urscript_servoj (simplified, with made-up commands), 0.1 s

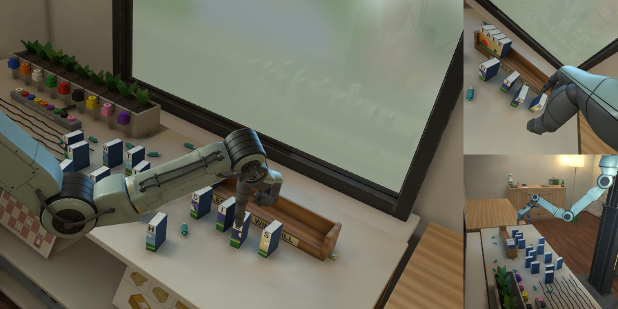R joints 45 32 84 25 -88 -39, 601 -390 918, 0 0 -100, 100 -2 0, 52, tips 20 7 149, 20 105 150, 8 53 90, -14 48 79. Torso joints 642. Base. Camera -205 -731 1591, 76 39 -52, 52 -85 12
servoj([0.7915, 0.5593, 1.4589, 0.4302, -1.5291, -0.6781])
rq_move(139)
set_thumb([0.020, 0.007, 0.149])
set_index([0.020, 0.105, 0.150])
set_middle([0.008, 0.053, 0.090])
set_ring([-0.014, 0.048, 0.079])
set_torso([0.642])
set_base([0.000, 0.000, 0.0000])

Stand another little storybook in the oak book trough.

servoj([0.7941, 0.5625, 1.4528, 0.4377, -1.5302, -0.6880])
rq_move(138)
set_base([0.037, 0.000, -0.0290])
